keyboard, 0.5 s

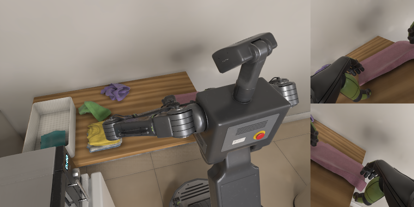R 266 932 943, -21 95 24, -22 -29 93, 52, tips 15 13 124, 21 80 125, 4 80 125, -13 81 122, -28 83 109. L 70 931 900, 9 95 31, 23 29 -93, 52, tips 15 -13 124, 21 -81 125, 4 -80 125, -13 -81 121, -28 -83 109. Base. Camera 1863, -2 71 71, 100 3 0

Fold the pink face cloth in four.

R> r16 w4 k2 q2 l1 L> a1 r21 w1 k4 e3 x3 thumb 0 -4 0 index 0 2 1 ring 0 3 0 little 0 3 0
